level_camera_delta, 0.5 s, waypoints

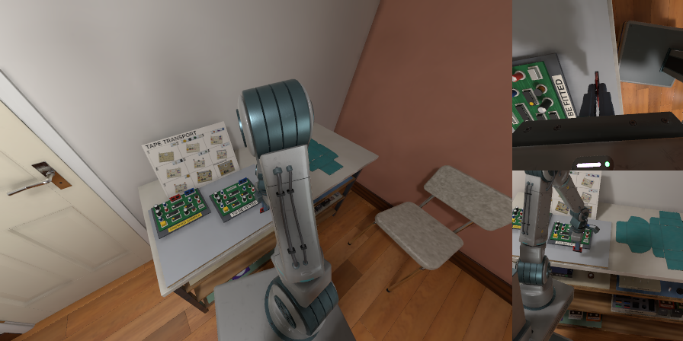R 39 635 433, 0 100 1, 47 1 -88, 4. Base. Camera 727, 0 69 72, 100 0 0

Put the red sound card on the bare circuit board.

R354488634499492500496 B500500500
